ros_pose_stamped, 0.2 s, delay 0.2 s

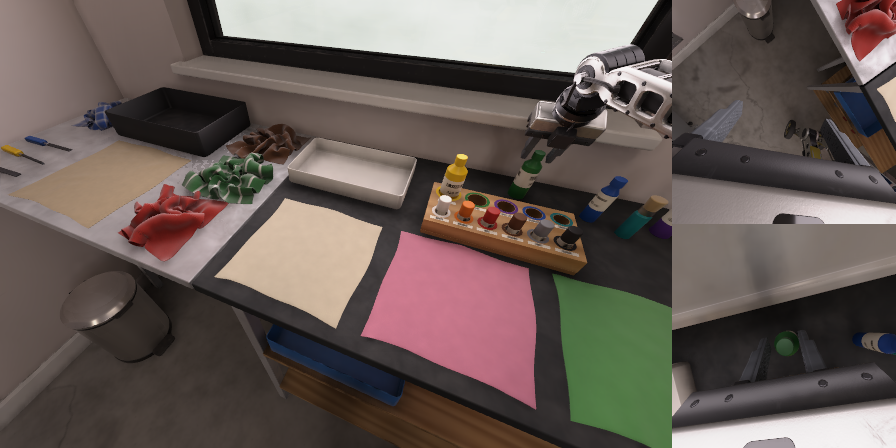R 596 -532 113, 35 -21 -91, -52 -86 0, 39. L 294 441 208, 25 5 -97, 17 -99 0, 110. Base. Head -8 45. Camera 121 -11 437, 70 -10 -71, -14 -99 0
right_pose: {position: {x: 0.5959, y: -0.5319, z: 0.1134}, orientation: {x: 0.942, y: -0.262, z: 0.202, w: 0.057}}
right_gripper: {position: 0.0390}
left_pose: {position: {x: 0.2941, y: 0.4408, z: 0.2077}, orientation: {x: -0.988, y: -0.085, z: -0.130, w: 0.012}}
left_gripper: {position: 0.1100}
base: {forward: 0.0000, left: 0.0000, turn_left: 0.000}
head: {pan: -0.138, tilt: 0.786}

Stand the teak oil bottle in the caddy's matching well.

right_pose: {position: {x: 0.5960, y: -0.5314, z: 0.1144}, orientation: {x: 0.942, y: -0.262, z: 0.202, w: 0.057}}
right_gripper: {position: 0.0291}
base: {forward: 0.0001, left: 0.0000, turn_left: 0.000}
